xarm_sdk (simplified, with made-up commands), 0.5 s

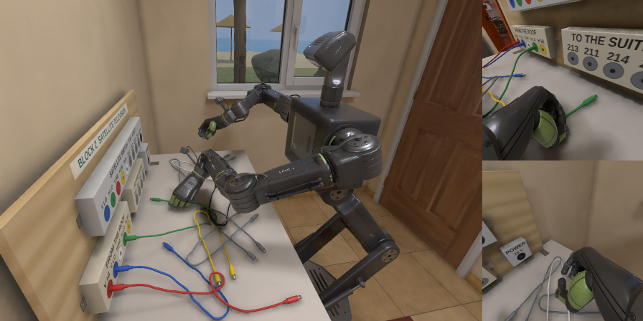R 423 -333 161, 59 27 -76, 41 -91 -1, 0, tips 18 36 106, 19 58 108, 6 43 75, -10 40 66, -21 39 59. L 547 -87 -2, 44 -25 -86, -50 -86 0, 0, tips 18 -40 106, 19 -52 107, 7 -44 71, -10 -40 62, -21 -40 56. Base. Camera 461 706 574, -19 -87 -45, -98 20 3
right.set_servo_cartesian([423.5, -332.6, 161.4, -179.3, -40.1, 23.6])
right.set_gripper_position(1)
right.move_thumb(17.6, 35.8, 106.5)
right.move_index(18.7, 58.3, 107.8)
right.move_middle(6.3, 43.4, 74.7)
right.move_ring(-10.0, 40.1, 66.3)
right.move_little(-20.9, 38.8, 59.3)
left.set_servo_cartesian([546.9, -86.6, -1.6, -179.9, -30.2, -30.2])
left.set_gripper_position(0)
left.move_thumb(17.7, -40.5, 105.7)
left.move_index(19.2, -51.6, 107.4)
left.move_middle(6.6, -43.6, 70.7)
left.move_ring(-9.7, -39.9, 62.4)
left.move_little(-20.8, -39.6, 55.8)
base.move(0.0, 0.0, 0.0)

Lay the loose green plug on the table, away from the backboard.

right.set_servo_cartesian([423.6, -332.6, 161.3, -179.4, -40.1, 23.6])
right.set_gripper_position(0)
right.move_thumb(17.5, 35.6, 106.6)
right.move_index(18.6, 58.5, 107.9)
right.move_middle(6.4, 43.5, 74.5)
right.move_ring(-10.1, 40.5, 65.7)
right.move_little(-20.5, 38.8, 59.0)
left.set_servo_cartesian([517.5, -89.7, 37.4, -180.0, -29.9, -30.1])
left.set_gripper_position(10)
left.move_thumb(17.8, -32.3, 106.8)
left.move_index(17.9, -61.1, 107.4)
left.move_middle(6.1, -43.7, 69.9)
left.move_ring(-9.7, -40.4, 61.9)
left.move_little(-21.0, -39.5, 57.3)
base.move(-0.1, 0.0, 0.0)
